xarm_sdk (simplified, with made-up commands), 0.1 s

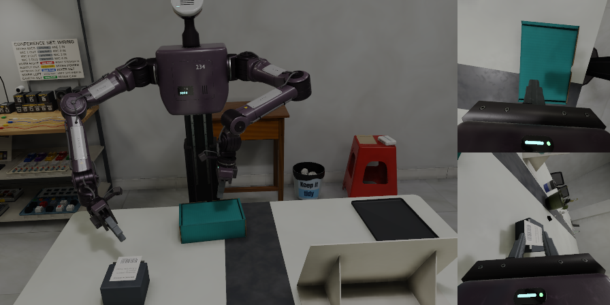R 615 -257 132, 68 62 -38, 50 -2 87, 34. L 449 79 167, 1 -21 -98, -100 -6 0, 0. Base. Camera 1695 75 846, -92 3 -38, 5 100 -4
right.set_servo_cartesian([614.7, -256.5, 131.8, 113.8, -18.6, 124.2])
right.set_gripper_position(263)
left.set_servo_cartesian([449.2, 79.4, 167.4, 179.9, -12.1, -86.8])
left.set_gripper_position(0)
base.move(0.0, 0.0, 0.0)

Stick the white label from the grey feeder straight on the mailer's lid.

right.set_servo_cartesian([637.4, -244.8, 99.3, 113.8, -18.7, 124.0])
left.set_servo_cartesian([449.2, 79.3, 167.0, 179.8, -12.1, -86.8])
base.move(0.1, -0.1, 0.0)
